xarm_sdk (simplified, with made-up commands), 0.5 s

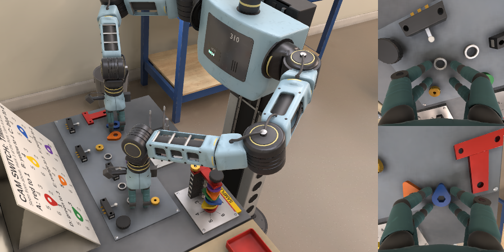R 394 -194 20, 1 0 -100, -37 -93 -1, 33, tips 18 -24 131, 19 25 131, -19 24 131, -19 -24 131. L 496 122 19, 0 -1 -100, -46 -89 0, 32, tips 19 24 131, 19 -24 131, -19 -25 131, -19 25 131. Camera 853 699 887, -50 -56 -65, -79 60 9
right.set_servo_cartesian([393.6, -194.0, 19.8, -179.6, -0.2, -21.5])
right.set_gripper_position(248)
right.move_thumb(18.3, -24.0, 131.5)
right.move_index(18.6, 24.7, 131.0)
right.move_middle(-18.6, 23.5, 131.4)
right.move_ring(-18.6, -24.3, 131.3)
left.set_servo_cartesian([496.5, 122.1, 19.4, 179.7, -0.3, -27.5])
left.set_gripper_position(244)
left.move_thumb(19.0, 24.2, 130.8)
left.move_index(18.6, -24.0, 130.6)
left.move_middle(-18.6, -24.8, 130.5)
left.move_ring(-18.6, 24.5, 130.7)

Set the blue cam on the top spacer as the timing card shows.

right.set_servo_cartesian([394.0, -194.6, 18.8, -179.9, 0.1, -21.5])
right.set_gripper_position(37)
right.move_thumb(18.4, -11.1, 129.1)
right.move_index(18.6, 10.8, 128.9)
right.move_middle(-18.6, 8.9, 129.0)
right.move_ring(-18.6, -10.0, 129.0)
left.set_servo_cartesian([496.7, 122.3, 17.1, 179.6, -0.3, -27.4])
left.set_gripper_position(251)
left.move_thumb(18.0, 24.3, 131.8)
left.move_index(18.6, -25.0, 131.6)
left.move_middle(-18.6, -24.8, 131.6)
left.move_ring(-18.6, 24.3, 131.0)
